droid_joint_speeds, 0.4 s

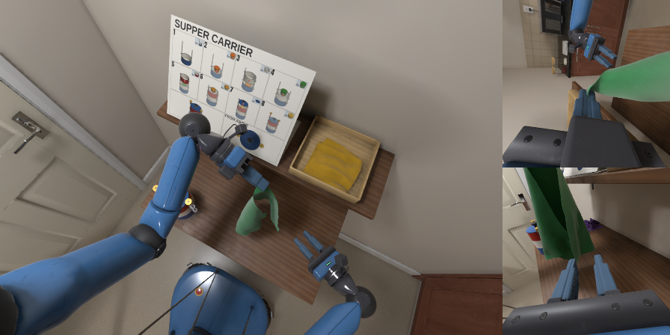R joints 25 -5 95 72 -90 90, 465 -160 235, 41 86 -31, 90 -43 0, 28. L joints -1 20 106 69 -109 -152, 502 15 428, -7 -88 -46, 9 46 -88, 2. Torso joints 841. Base. Camera 293 -51 1037, 36 17 -92, 47 -88 2

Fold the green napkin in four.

[0.00, 0.00, 0.00, 0.00, 0.00, 0.00, 0.70, 0.00, 0.00, 0.00, 0.00, 0.00, 0.00, 0.97, 0.000, 0.000, 0.000, 0.000]
